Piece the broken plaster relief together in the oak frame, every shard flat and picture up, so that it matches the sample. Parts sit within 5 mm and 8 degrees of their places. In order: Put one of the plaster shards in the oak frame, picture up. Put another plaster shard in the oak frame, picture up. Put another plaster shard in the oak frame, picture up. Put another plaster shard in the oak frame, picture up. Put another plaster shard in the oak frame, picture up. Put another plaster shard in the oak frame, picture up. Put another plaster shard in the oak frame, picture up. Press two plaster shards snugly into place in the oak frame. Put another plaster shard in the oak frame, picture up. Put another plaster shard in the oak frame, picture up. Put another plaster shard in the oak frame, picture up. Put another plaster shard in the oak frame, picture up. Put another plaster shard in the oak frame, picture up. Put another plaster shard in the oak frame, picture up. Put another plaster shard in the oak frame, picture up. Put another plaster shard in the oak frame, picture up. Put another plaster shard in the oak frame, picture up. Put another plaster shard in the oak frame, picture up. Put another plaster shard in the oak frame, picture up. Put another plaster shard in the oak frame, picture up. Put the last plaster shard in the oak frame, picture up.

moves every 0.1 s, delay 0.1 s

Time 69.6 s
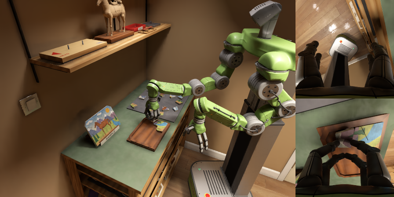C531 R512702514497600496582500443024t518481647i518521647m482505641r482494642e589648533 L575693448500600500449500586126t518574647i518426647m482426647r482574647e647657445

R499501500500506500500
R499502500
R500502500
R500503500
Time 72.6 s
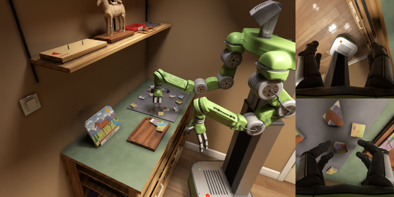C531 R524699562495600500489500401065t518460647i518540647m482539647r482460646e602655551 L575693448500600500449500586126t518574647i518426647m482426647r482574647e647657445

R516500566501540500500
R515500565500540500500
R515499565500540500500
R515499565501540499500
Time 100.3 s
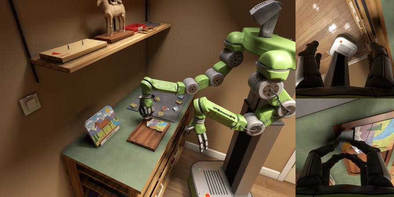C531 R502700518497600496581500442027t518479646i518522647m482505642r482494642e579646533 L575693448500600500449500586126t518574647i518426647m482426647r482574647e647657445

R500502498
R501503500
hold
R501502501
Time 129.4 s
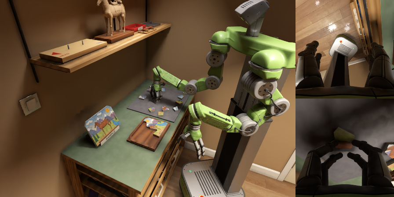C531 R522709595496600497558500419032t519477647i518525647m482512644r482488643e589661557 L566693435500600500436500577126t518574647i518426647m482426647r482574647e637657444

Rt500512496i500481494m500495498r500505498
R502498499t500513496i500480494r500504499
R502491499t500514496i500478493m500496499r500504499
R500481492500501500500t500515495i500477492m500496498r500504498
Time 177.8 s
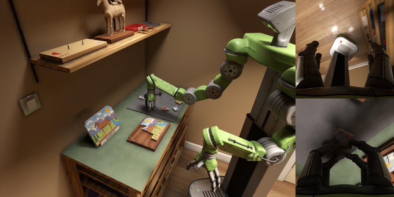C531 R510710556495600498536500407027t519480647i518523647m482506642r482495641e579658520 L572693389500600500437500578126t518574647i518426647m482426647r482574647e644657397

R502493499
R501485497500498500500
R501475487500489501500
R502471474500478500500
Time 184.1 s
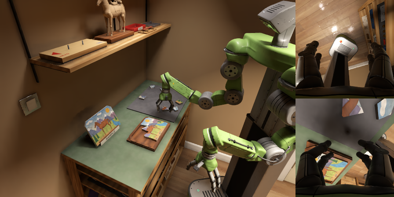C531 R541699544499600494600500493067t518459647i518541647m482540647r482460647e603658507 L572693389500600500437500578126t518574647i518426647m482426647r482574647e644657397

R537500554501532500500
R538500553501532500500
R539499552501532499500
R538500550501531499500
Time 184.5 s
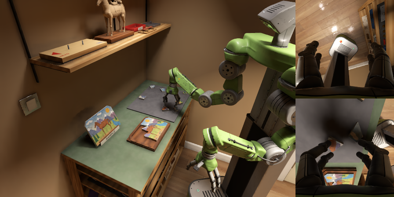C531 R556699567497600495586500449067t518459647i518541647m482540647r482460647e606659514 L572693389500600500437500578126t518574647i518426647m482426647r482574647e644657397

R535502545501528499500
R529505538501523499500
R520510526501516500500
R512514515501509500500
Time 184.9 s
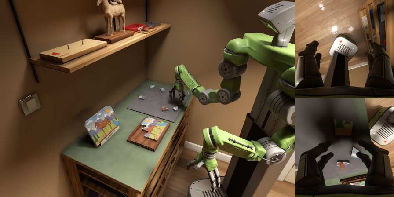C531 R567702583495600496564500423067t518459647i518541647m482540647r482460647e608661522 L572693389500600500437500578126t518574647i518426647m482426647r482574647e644657397

R506512506501504500500
R503507502
R501504499
R501503499
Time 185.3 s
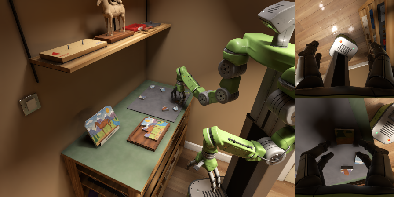C531 R569706585495600497561500421067t518459647i518541647m482540647r482460647e608663522 L572693389500600500437500578126t518574647i518426647m482426647r482574647e644657397

R500502499
R500501499500500500500
R501500499
hold
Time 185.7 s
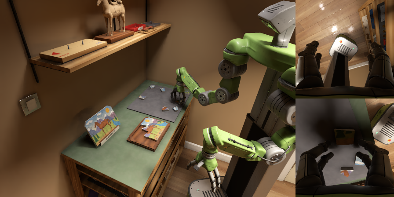C531 R569707585495600497561500421067t518459647i518541647m482540647r482460647e608663522 L572693389500600500437500578126t518574647i518426647m482426647r482574647e644657397

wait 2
R503503500t500506500i500494500m500494500r500506500
R504507501t500511500i500489500m500489500r500511500
R503507500t500512500i500488500m500488500r500512500
R502505500t500512500i500488500m500488500r500512500
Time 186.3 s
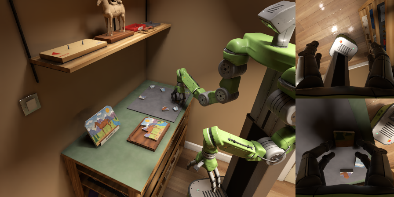C531 R570709585495600496561500421049t518468647i518533647m482532647r482468647e609664522 L572693389500600500437500578126t518574647i518426647m482426647r482574647e644657397

Rt500512500i500488500m500488500r500513500
R501500499t500502499i500497499m500497499r500503499
Rt500505498i500491497m500494498r500506498
Rt500508498i500486496m500490497r500510497
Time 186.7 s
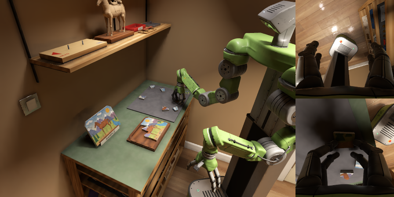C531 R570710585496600497561500421036t518475646i518527646m482523646r482477646e609664521 L572693389500600500437500578126t518574647i518426647m482426647r482574647e644657397

Rt500510498i500486497m500489497r500511497
Rt500510498i500486497m500490498r500510498
Rt500511497i500484496m500494498r500507498
Ri500483495m500495498r500505498
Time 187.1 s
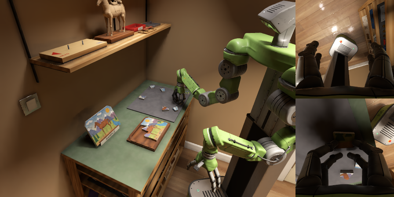C531 R570710585496600497561500421034t518476646i518526646m482512643r482489643e609664521 L572693389500600500437500578126t518574647i518426647m482426647r482574647e644657397

R501500499t500513496i500481495m500496498r500504498
R501494499i500480494m500496499r500504498
R499485497500499500500t500515496i500479494m500496499r500504499
R491475487500494500500t500515495i500477492m500496498r500504498
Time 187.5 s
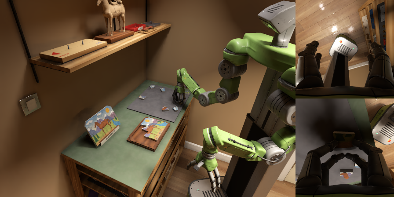C531 R570707585496600497561500421034t518476647i518526647m482508642r482493641e609663522 L572693389500600500437500578126t518574647i518426647m482426647r482574647e644657397

R481471474500487500500t500516494i500476491m500495498r500504498
R471479460500480500500t500517494i500474491m500495498r500505498
R464492451500475500500t500518493i500473490m500494497r500506497
R461499447499473500500t500519493i500472489m500493497r500507497
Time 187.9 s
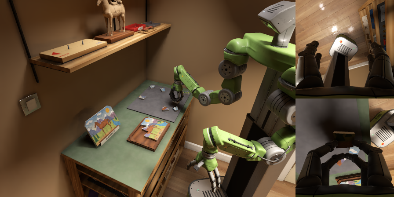C531 R558699570497600497580501440033t518476647i518526647m482506641r482494641e607660515 L572693389500600500437500578126t518574647i518426647m482426647r482574647e644657397

R460499447499473500500i500471488m500492496r500508496
R461499446499473500500
R463500445499472500500
R467499443499472501500
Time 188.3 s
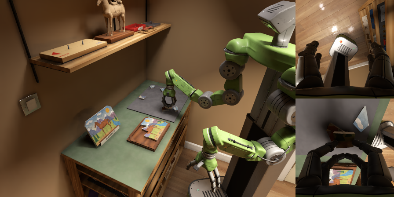C531 R542699547500600495597499476033t518476647i518526647m482506641r482494641e603659508 L572693389500600499437500578126t518574647i518426647m482426647r482574647e644657397

R470499441499472501500
R475499439500472501500
R478499437500472501500
R482499436499473501500
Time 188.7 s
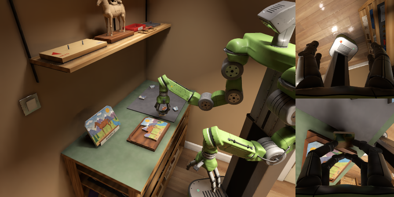C531 R531699521501600496599500517033t518476647i518526647m482506641r482494641e601658501 L572693389500600500437500578126t518574647i518426647m482426647r482574647e644657397

R484499435499472500500
R485499435499472500500
R485499435499472501500
R485499435499472501500
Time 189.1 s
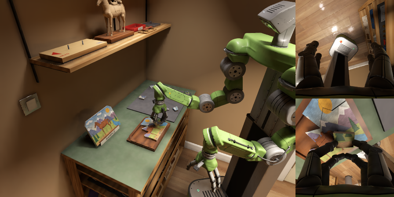C531 R524699494503600497584499555033t518476647i518526647m482506641r482494641e596657494 L572693389500600500437500578126t518574647i518426647m482426647r482574647e644657397

R486498437499472500500
R487498443499475500500
R489499451499479501500
R492500462499484501500
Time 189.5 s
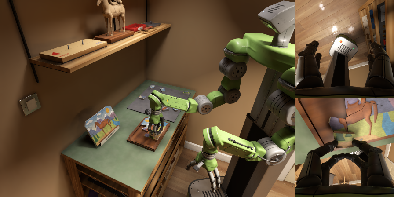C531 R519699469505600498558499581033t518476647i518526647m482506641r482494641e589654487 L572693389500600500437500578126t518574647i518426647m482426647r482574647e644657397

R494501473499488501500
R497501484499492501500
R498502492499496501500
R500503498499499500500
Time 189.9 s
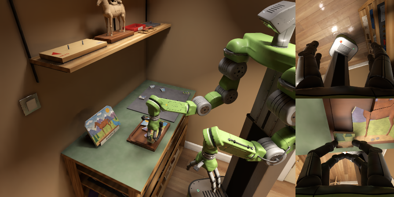C531 R517700461505600498548499588033t518476647i518526647m482506641r482494641e586654483 L572693389500600500437500578126t518574647i518426647m482426647r482574647e644657397

R500503500
R501502500
R501501500
R501501500
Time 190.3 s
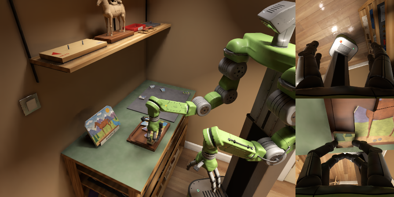C531 R517702461505600498547500588033t518476647i518526647m482506641r482494641e586654483 L572693389500600500437500578126t518574647i518426647m482426647r482574647e644657397

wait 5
R501499501
hold
R501500501
hold
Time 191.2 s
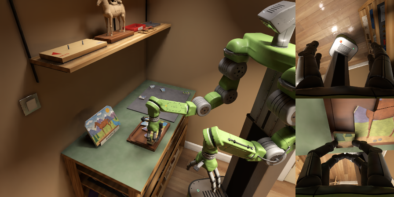C531 R517702461505600498548500588033t518476647i518526647m482506641r482494641e586655483 L572693389500600500437500578126t518574647i518426647m482426647r482574647e644657397

hold
hold
R500501501
R500504501
R501506501
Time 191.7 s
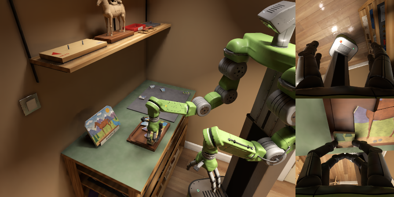C531 R516703461505600498548500588033t518476647i518526647m482506641r482494641e586655483 L572693389500600500437500578126t518574647i518426647m482426647r482574647e644657397

R502505502
R503503504
R502501503
R501501501
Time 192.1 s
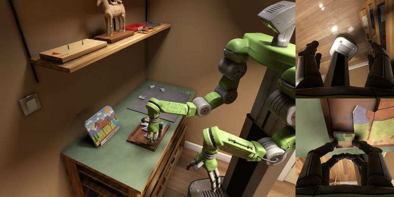C531 R517705462505600497548500588033t518476647i518526647m482506641r482494641e587656484 L572693389500600500437500578126t518574647i518426647m482426647r482574647e644657397

R501502501
R501503501
R502504500
R503503499
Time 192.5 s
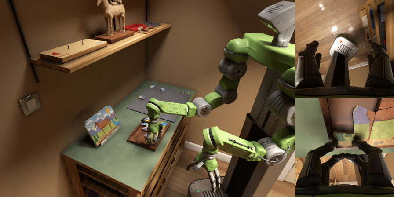C531 R517706462505600497547500588033t518476647i518526647m482506641r482494641e587657484 L572693389500600500437500578126t518574647i518426647m482426647r482574647e644657397

R503502499
hold
R502500500
hold
hold
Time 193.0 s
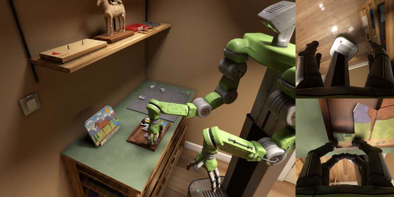C531 R517707462504600498548500588033t518476647i518526647m482506641r482494641e588657484 L572693389500600500437500578126t518574647i518426647m482426647r482574647e644657397

Rt500517493i500475490m500496498r500504498
R502498500t500504497i500490496m500511503r500489503
Rt500488500i500509500m500529506r500471506
R501497500t500483500i500516500m500534505r500466505
R500495500t500482500i500520500r500473503
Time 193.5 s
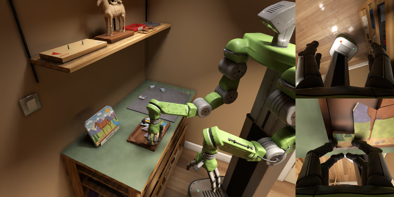C531 R518707462505600498548500588039t518471646i518526646m482522645r482479645e588657484 L572693389500600500437500578126t518574647i518426647m482426647r482574647e644657397

R500493501t500491500i500512500
R501489503500502500500i500504500m500505500
R503486508500505500500
R506486525500516500500
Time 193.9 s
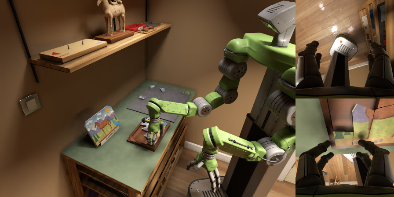C531 R518703463504600497549500587068t518458646i518542647m482541646r482459646e588655484 L572693389500600500437500578126t518574647i518426647m482426647r482574647e644657397

R510488543500528500500
R513493556500536500500
R514498562500540500500
R514500564500542499500
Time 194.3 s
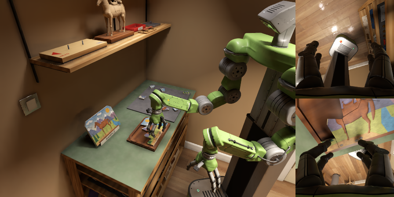C531 R521699481502600495581501559067t518458646i518541647m482541646r482459646e595658492 L572693389500600500437500578126t518574647i518426647m482426647r482574647e644657397

R513501564500542499500
R513501564501542499500
R514500564501542499500
R516500563501541499500
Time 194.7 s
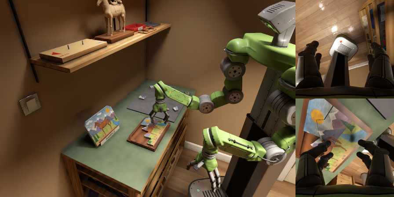C531 R526699509499600494600501501067t518458646i518541647m482541646r482459646e599660500 L572693389500600500437500578126t518574647i518426647m482426647r482574647e644657397

R518500563501541500500
R521500562501541500500
R525499561501540499500
R529499559501539499500
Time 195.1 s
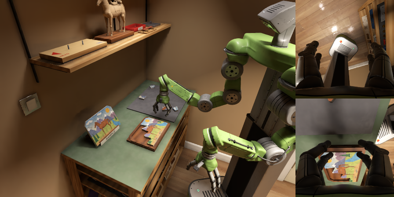C531 R534699535496600495583500444067t518458646i518541647m482541646r482459646e601662507 L572693389500600500437500578126t518574647i518426647m482426647r482574647e644657397

R532500557501539500500
R534500556501539500500
R536499555501539499500
R536499554501538499500
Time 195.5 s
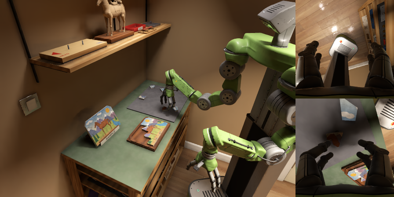C531 R547699560494600497539500408067t518458646i518541647m482541646r482459646e604664514 L572693389500600500437500578126t518574647i518426647m482426647r482574647e644657397

R536500554500538499500
R536500555500538500500
R536499555501538500500
R537499554501538499500
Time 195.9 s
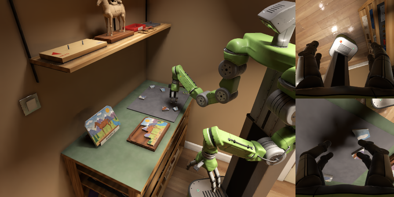C531 R562700583494600500485499401067t518458646i518541647m482541646r482459646e605664525 L572693389500600500437500578126t518574647i518426647m482426647r482574647e644657397

R537499554501539499500
R536499554501538499500
R536498555501538500500
R536498554501538500500
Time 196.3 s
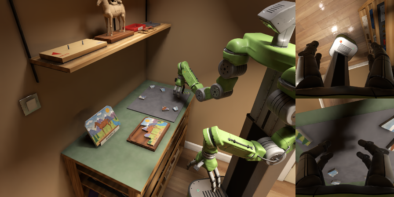C531 R576700607496600502434499425067t518458646i518541647m482541646r482459646e607660540 L572693389500600500437500578126t518574647i518426647m482426647r482574647e644657397

R535499553502537499500
R531501547502533499500
R526503539502528500500
R518509527501520500500
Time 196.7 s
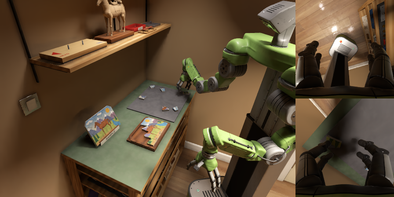C531 R590700628498600504406500467067t518458646i518541647m482541646r482459646e610652554 L572693389500600500437500578126t518574647i518426647m482426647r482574647e644657397

R511513516501512500500
R504512506
R501507502
R501505499501500500500
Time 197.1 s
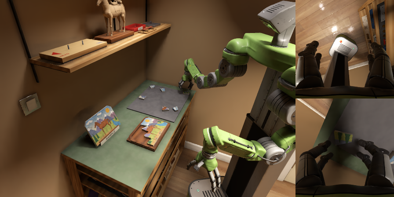C531 R594705635499600504402500481067t518458646i518541647m482541646r482459646e611650557 L572693389500600500437500578126t518574647i518426647m482426647r482574647e644657397

R501503499
R501502499
hold
R500500499
